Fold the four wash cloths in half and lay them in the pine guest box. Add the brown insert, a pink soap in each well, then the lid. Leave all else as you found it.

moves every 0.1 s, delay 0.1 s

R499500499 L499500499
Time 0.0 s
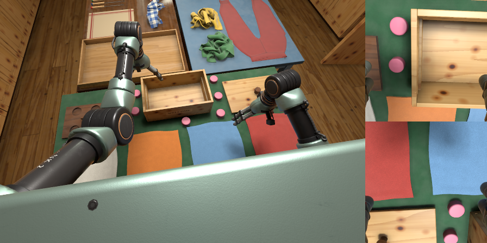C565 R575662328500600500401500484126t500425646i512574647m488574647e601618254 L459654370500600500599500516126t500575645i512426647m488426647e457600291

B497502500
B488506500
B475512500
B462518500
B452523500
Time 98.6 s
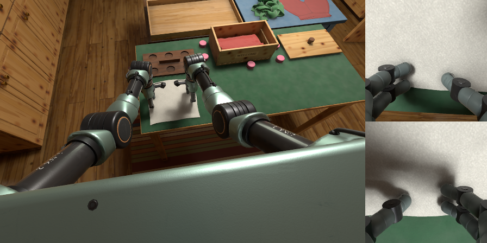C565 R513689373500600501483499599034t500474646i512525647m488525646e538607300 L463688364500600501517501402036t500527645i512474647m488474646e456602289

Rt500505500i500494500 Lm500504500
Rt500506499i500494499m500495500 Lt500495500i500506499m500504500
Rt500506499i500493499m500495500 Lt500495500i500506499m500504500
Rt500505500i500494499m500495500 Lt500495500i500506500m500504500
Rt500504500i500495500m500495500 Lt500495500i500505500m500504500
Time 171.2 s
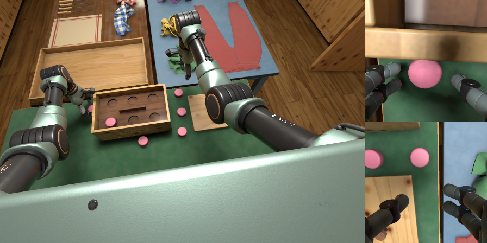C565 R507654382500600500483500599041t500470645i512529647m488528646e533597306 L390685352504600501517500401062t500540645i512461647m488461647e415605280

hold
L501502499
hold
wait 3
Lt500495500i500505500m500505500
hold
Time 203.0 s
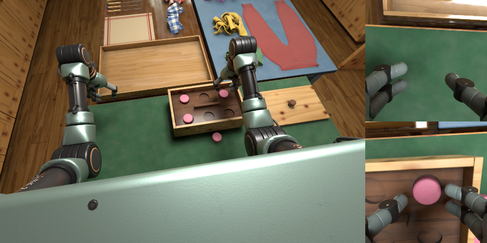C565 R551662366499600504599500517046t500468646i512531647m488531646e562620286 L420657351499600504599500516046t500532646i512469647m488469646e433617272

R505496498500492500500t500491500i500508500m500508500
R508494497500488500500m500507500
R510493495500485500500i500505500
R511492495500483500500
R510494495500483500500
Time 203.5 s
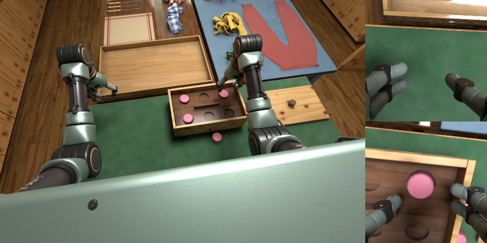C565 R555659365499600504594500534061t500460646i512538647m488538646e565620286 L420657351499600504599500516046t500532646i512469647m488469646e433617272

R511496495500483500500
R512498495500483500500
R512500495500483500500
R512500495500483500500
R513501495500483500500
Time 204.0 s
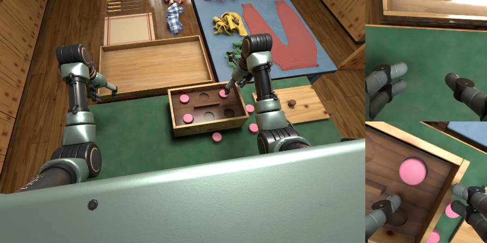C565 R560658363498600503579500561062t500460646i512539647m488538646e571620285 L420657351499600504599500516046t500532646i512469647m488469646e433617272

R513501494500483500500
R513501494500483500500
R513501494500483500500
R515501494500483500500
R514502494500483500500
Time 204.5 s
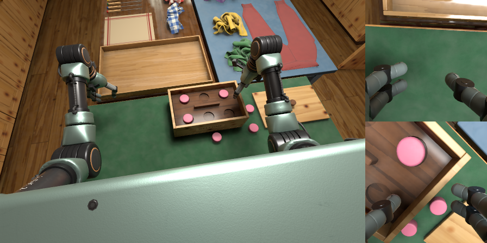C565 R567658361497600502557500582062t500460646i512539647m488538646e579620283 L420657351499600504599500516046t500532646i512469647m488469646e433617272

R514501494500483500500
R514502494500483500500
R514502494500483500500
R514502494500484500500
R514502494500483500500
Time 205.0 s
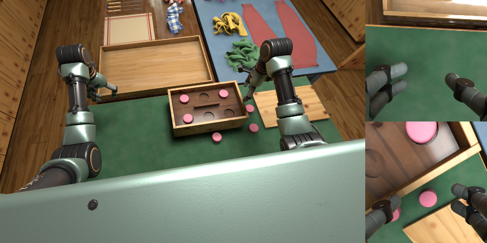C565 R574658358496600501530500595062t500460646i512539647m488538646e586619281 L420657351499600504599500516046t500532646i512469647m488469646e433617272

R513502495500483500500
R512503495500483500500
R512504495500483500500
R512505494500484500500
R511507495500486500500
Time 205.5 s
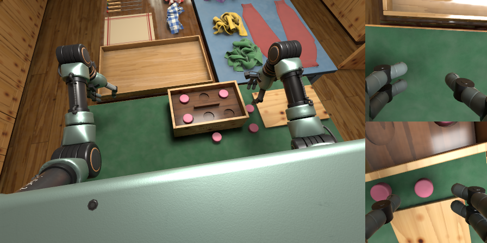C565 R581660356496600500500500600062t500460646i512539647m488538646e593617278 L420657351499600504599500516046t500532646i512469647m488469646e433617272

R510518495500489500500
R510529496500492500500
R508531496500495500500
R505524497501497500500
R502513498
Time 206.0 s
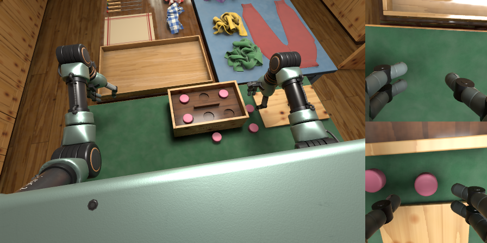C565 R586670354496600499485500599062t500460646i512539647m488539646e595617276 L419657351499600504599500516046t500532646i512469647m488469646e433617272

hold
hold
hold
R499506498
R499512498
R498518498
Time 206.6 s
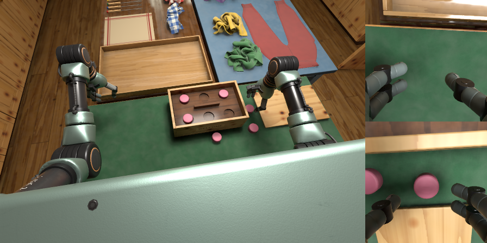C565 R586674354496600499484500599062t500460646i512539647m488539646e594618275 L419657351499600504599500516046t500532646i512469647m488469646e433617272

R498521499
R498523499
R500523499
R500519499
R500513499
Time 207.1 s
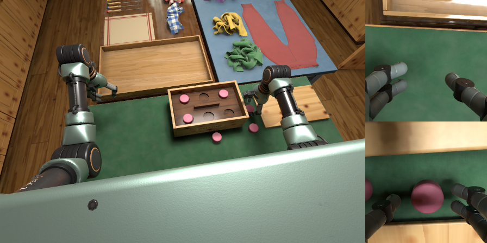C565 R586685354496600499484500599062t500460646i512539647m488539646e591619275 L420657351499600504599500516046t500532646i512469647m488469646e433617272

R500506499
R500503499
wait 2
Rt500504500i500496500m500496500
Rt500505500i500495500m500495500
Rt500505500i500495500m500495500
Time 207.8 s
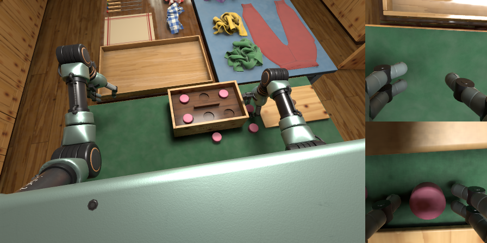C565 R586687354496600500484500599061t500460646i512538647m488538646e590620275 L420657351499600504599500516046t500532646i512469647m488469646e433617272

Rt500505500i500495500m500495500
Rt500505500i500495500m500495500
Rt500506500i500495500m500495500
Rt500506500i500495500m500495500
Rt500506500i500495500m500495500
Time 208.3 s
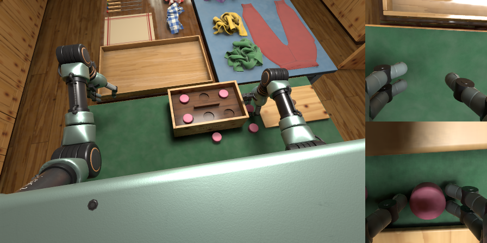C565 R586687354496600500484500599045t500468646i512530647m488530646e590620275 L420657351499600504599500516046t500532646i512469647m488469646e433617272

Rt500506500i500495500m500495500
Rt500501499i500495500m500501500
Ri500495500
Rt500503499i500499500m500499500
Rt500507499i500498499m500495499
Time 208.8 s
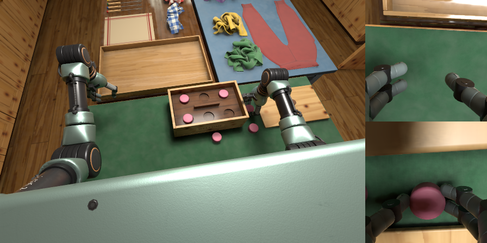C565 R586687354496600500484500599037t500472646i512524647m488529647e590620275 L420657351499600504599500516046t500532646i512469647m488469646e433617272

hold
Ri500497499m500496499
hold
hold
R500493500i500496499
R500484500m500495499
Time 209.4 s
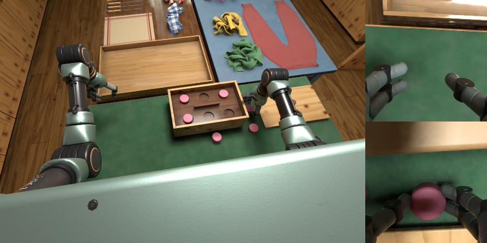C565 R586687354496600500484500599036t500474646i512525647m488528647e590620275 L420657351499600504599500516046t500532646i512469647m488469646e433617272

R501475500
R501471499
R500469500
R499469500500501500500
R497470501499507500500
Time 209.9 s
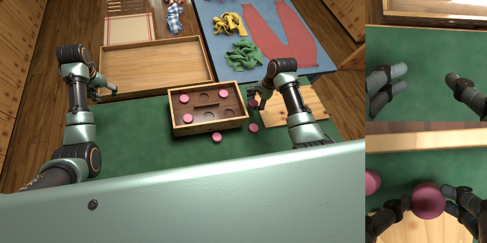C565 R586673354496600500484499599035t500474646i512525647m488528647e594618275 L419657351499600504599500516046t500532646i512469647m488469646e433617272

R494470502499513500500
R490471503500517500500t500506498
R487475503500517500500
R485484503500517500500
R485492503500517500500i500495499m500494499
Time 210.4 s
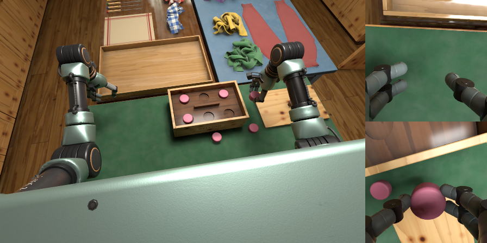C565 R582659356496600501508500600035t500474645i512525647m488528647e595616277 L419657351499600504599500516046t500532646i512469647m488469646e433617272

R484498503500517500500
R482500504500517500500
R480501503500517500500
R479500503500517500500
R477500503500517500500
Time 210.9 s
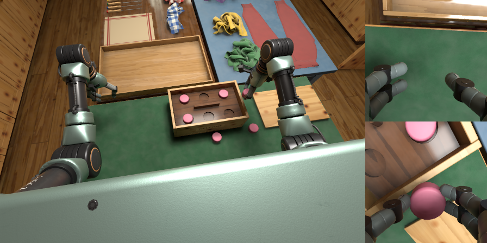C565 R573658358496600501538500593035t500474645i512524647m488528647e587619280 L420657351499600504599500516046t500532646i512469647m488469646e433617272

R475500503500517500500
R474501503500517500500
R474500503500517500500
R474500503500517500500
R473500502500517500500
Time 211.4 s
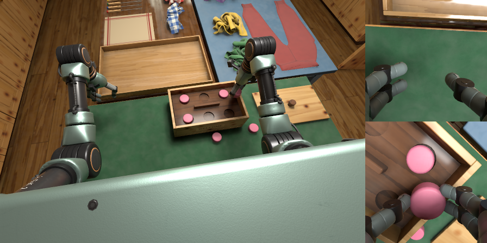C565 R560658360497600502564500577035t500474645i512524647m488528647e574621282 L420657351499600504599500516046t500532646i512469647m488469646e433617272

R472501502500517500500
R472500502501517500500
R473500502501517500500
R473500501500517500500
R473501501500517500500
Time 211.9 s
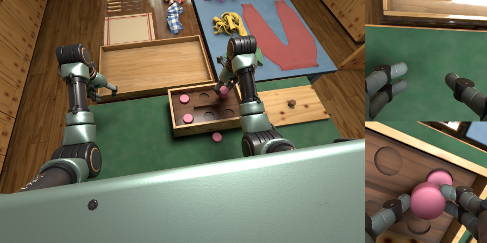C565 R546658362498600503584500554035t500474645i512524647m488528647e560622283 L420657351499600504599500516046t500532646i512469647m488469646e433617272

R473501501500517500500
R472503501500517500500
R472506500500517500500
R475514499501515500500
R480520499501513500500
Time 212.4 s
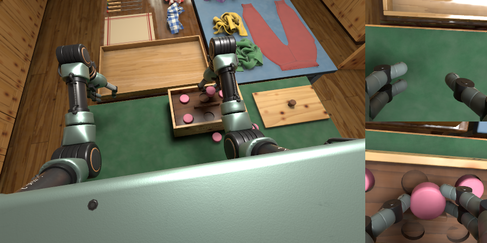C565 R532660362499600503597500526035t500474645i512524647m488528647e547620284 L420657351499600504599500516046t500532646i512469647m488469646e433617272

R489521499500508500500
R497517499
R500510499
hold
hold
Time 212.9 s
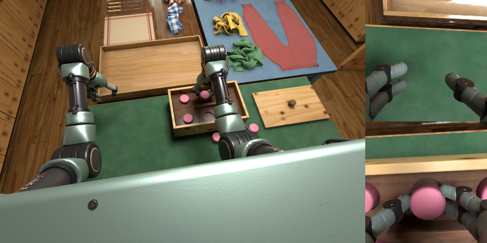C565 R528668362500600504599500517035t500474645i512524647m488528647e543620282 L420657351499600504599500516046t500532646i512469647m488469646e433617272

hold
R500502499
R500505500
R501506500
R501505500
R500505500
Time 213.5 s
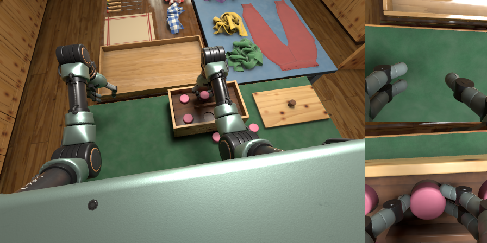C565 R528669362500600504599500517035t500474645i512524647m488528647e544620282 L420657351500600504599500516046t500532646i512469647m488469646e433617272

R500506500
hold
R501501499500501500500
hold
hold
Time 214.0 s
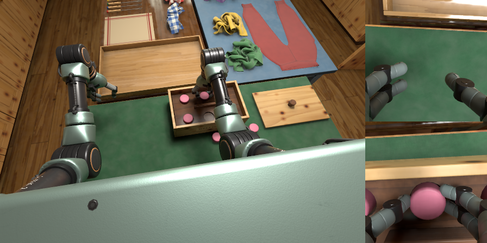C565 R528671363500600504599500516035t500474645i512524647m488528647e544620283 L420657351499600504599500516046t500532646i512469647m488469646e433617272

hold
hold
R501501499
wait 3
Rt500503499i500498499m500497499
Rt500499500i500499500m500499500
Rt500499500i500502500m500502500
Rt500498500i500503500m500503500
Rt500497500i500504500m500504500
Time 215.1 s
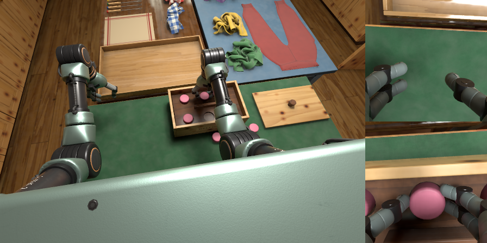C565 R528671363500600504599500516038t500472646i512525647m488529647e544620283 L420657351500600504599500516046t500532646i512469647m488469646e433617272

Rt500497500i500504500
Rt500497500i500504500m500501500
Rm500499500
Rm500499500
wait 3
R500496499
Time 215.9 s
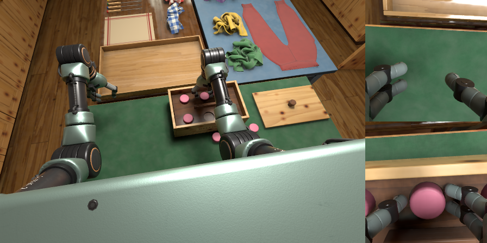C565 R528671363500600504599500516046t500468646i512531647m488531647e544620283 L420657351500600504599500516046t500532646i512469647m488469646e433617272

R500487499
R501480500
R501478500
R502477499
R503478499
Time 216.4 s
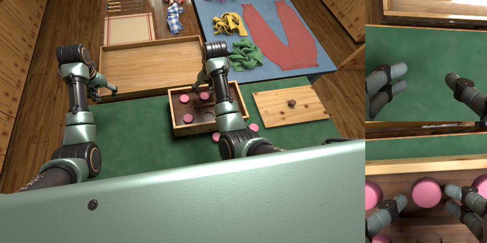C565 R528663363500600504599500516046t500468646i512531647m488531647e543619283 L420657351500600504599500516046t500532646i512469647m488469646e433617272

R504483500
R503491500
hold
hold
hold
B496500500
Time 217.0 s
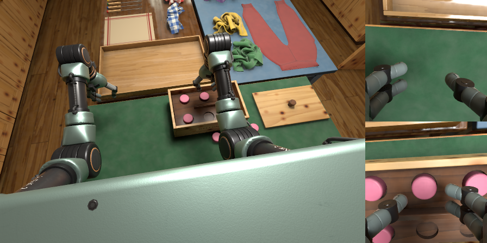C565 R529657363500600504599500516046t500468646i512531647m488531647e543619285 L420657351499600504599500516046t500532646i512469647m488469646e433617272

B485500500
B468499500
B453499500
R501497492 B444498500
B442499500
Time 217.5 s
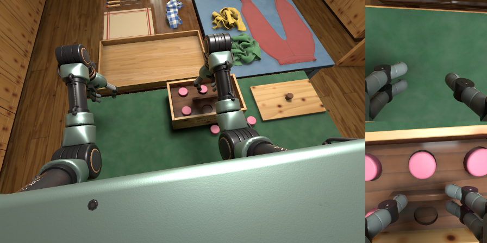C565 R530657361500600503599500516046t500468646i512531647m488531647e543619285 L420657350500600504599500516046t500532646i512469647m488469646e433617272

B446499500
B457499500
B472499500
hold
hold
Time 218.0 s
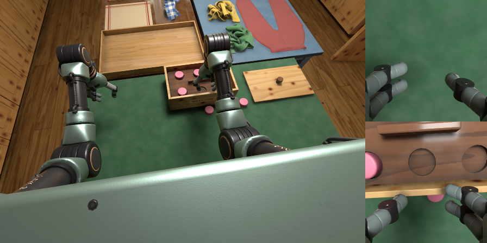C565 R529656364500600504599500516046t500468646i512531647m488531647e543619288 L419657353499600505599500516046t500532646i512469647m488469646e433617275

hold
hold
hold
hold
hold
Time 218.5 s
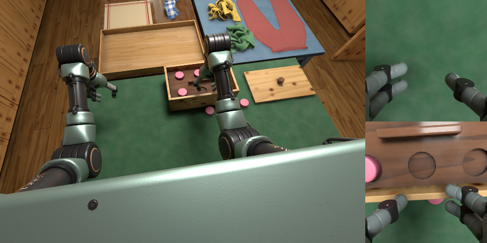C565 R529657363500600503599500516046t500468646i512531647m488531647e543619284 L420657351500600504599500516046t500532646i512469647m488469646e433617271

hold
hold
hold
Rt500499500i500501500
R505500497500496500500t500492500i500508500m500508500
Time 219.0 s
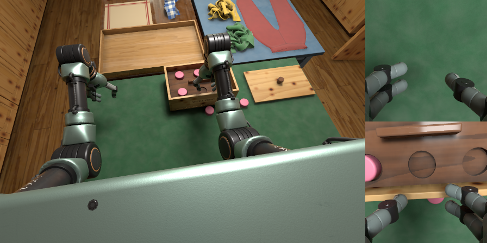C565 R529657363500600503599500516046t500468646i512531647m488531647e543619284 L420657351500600504599500516046t500532646i512469647m488469646e433617272

R509500497500492500500
R515500498500488500500
R518500498500485500500
R520500498500483500500
R520500498500483501500
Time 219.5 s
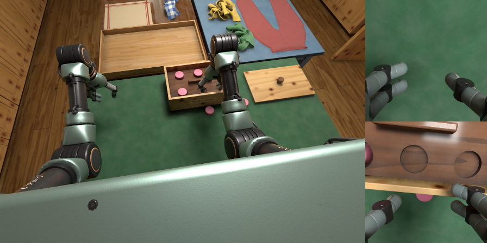C565 R535657362499600503594500534061t500460646i512538647m488539647e548620284 L420657351500600504599500516046t500532646i512469647m488469646e433617272

R520500497500483500500
R520500497501482500500
R519500498501482500500
R519501499500483500500
R520501499500483500500
